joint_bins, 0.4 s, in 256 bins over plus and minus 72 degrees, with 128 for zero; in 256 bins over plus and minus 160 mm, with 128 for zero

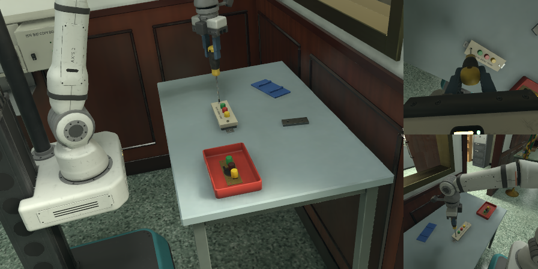R joints -15 12 97 0 70 164, 527 122 963, 0 0 -100, 51 -86 0, 31. Torso joints 320. Base. Camera 240 -1089 1414, 15 84 -51, 96 -24 -12

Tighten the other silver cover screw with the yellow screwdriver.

129 128 127 128 129 63 50 128 128 128 128
